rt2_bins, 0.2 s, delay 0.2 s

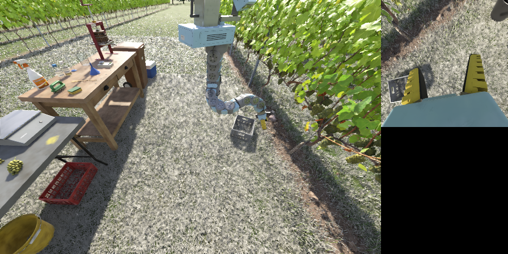R 418 -440 780, 32 -46 -83, -82 -57 0, 92. Base. Camera -562 -836 1557, 35 62 -70, 88 -48 2

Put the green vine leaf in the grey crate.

0 128 128 109 128 128 128 0 128 128 128
